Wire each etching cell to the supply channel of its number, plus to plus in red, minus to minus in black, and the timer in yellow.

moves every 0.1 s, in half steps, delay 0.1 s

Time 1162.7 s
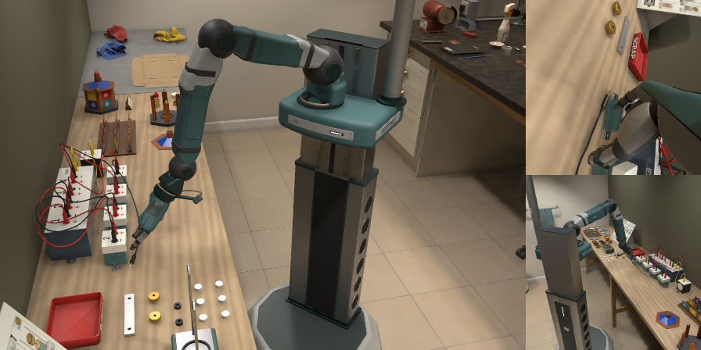C530 R418729548460586531458513410055t515500624i515594625m506544574e474595573

R492522494488522486500
R494522495493514492500
R497522498497506498500
R498518499498502499500
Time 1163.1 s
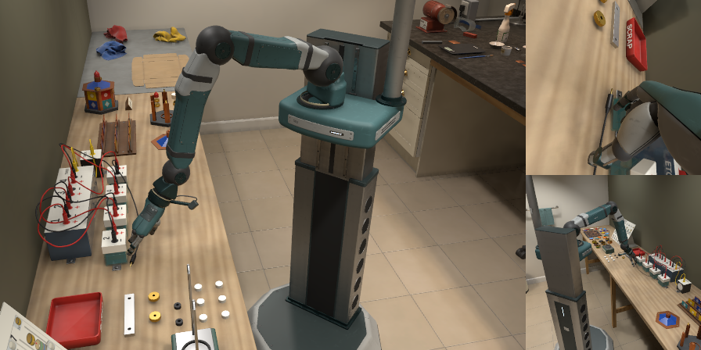C530 R417734548470591530450511414054t515500624i515593625m506544574e473599573

R503516500498502499500i500501500
R509510502497506498500
R518504503495508496500
R528500503493510492500
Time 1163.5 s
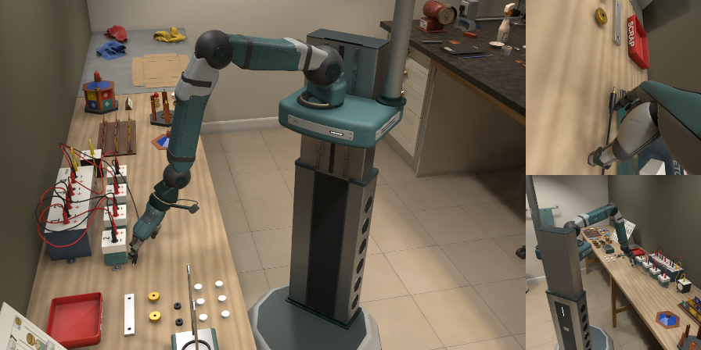C530 R419736548472592528446510416055t515500624i515595625m506544574e473600572

R534500505494512491500
R536500505493512490500
R538500506492514491500
R538500506492514491500
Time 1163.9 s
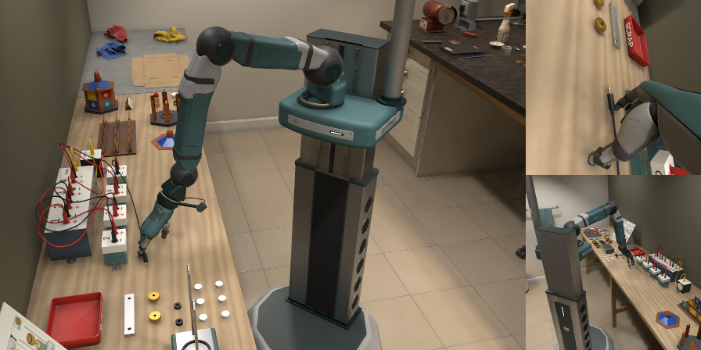C530 R427736549481595526439509421055t515500624i515595625m506544574e474598572

R535500507493512492500
R532496504493514492500
R528488503492516491500
R516474499490516493500
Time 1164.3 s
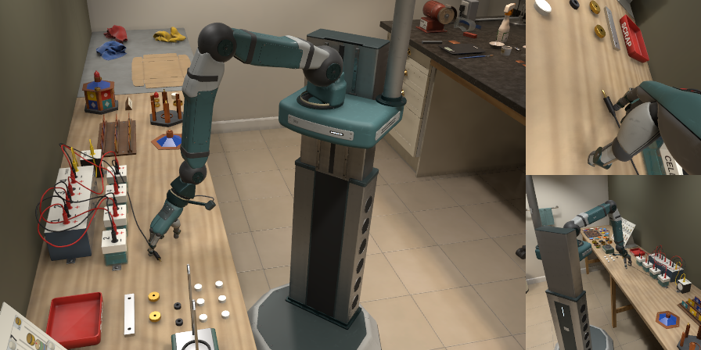C530 R435735550489597521432509427055t515500624i515595625m506544574e475595572

R502464497489518494500t500504500i500495499
R494472498485524494500t501509495i500488488
R488484499482528494500t500512487i500487485
R487490500482530494500t501512483i501489484
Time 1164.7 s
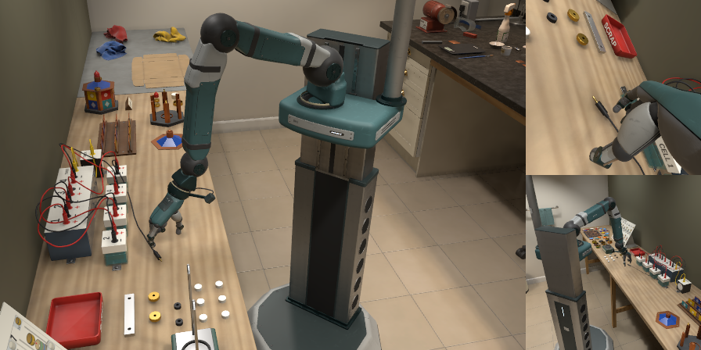C530 R434730549496599513421505439039t516509620i515582616m506544574e476590573

R487492500481530495500t500509487i501490492
R488494499481530495500t501512493i501490497
R488500499481530495500t501510497i502489499
R487506500479530494500t502511499i501495500
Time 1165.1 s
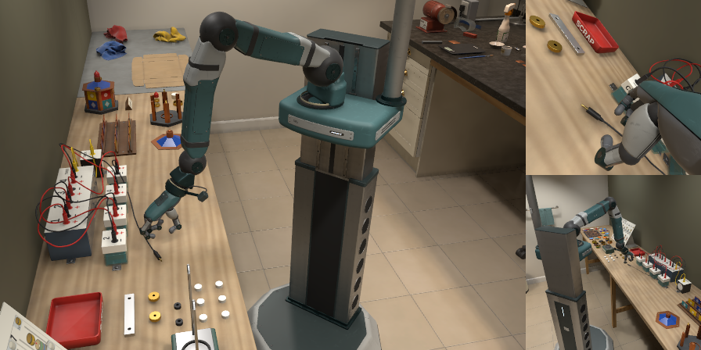C530 R432728548501600499410501457020t517522607i517570608m506544574e476590574

R489512502479530494500i501495500
R489516502479530494500t500500499i501495498m500500499
R488518499478528496500t499496500i500497500m501500500
R488518499480528497500t499500500m501500500
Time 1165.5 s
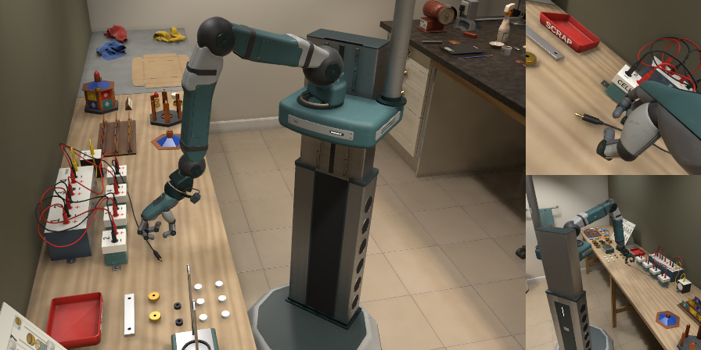C530 R429731547503598483402500478013t517526606i518564607m506543574e474595575

R490518500481526495500t500502500m500500501
R492510501487518498500t501504500
Rt501507497i501492496m499500498
Rt500501500i500501500m499500500
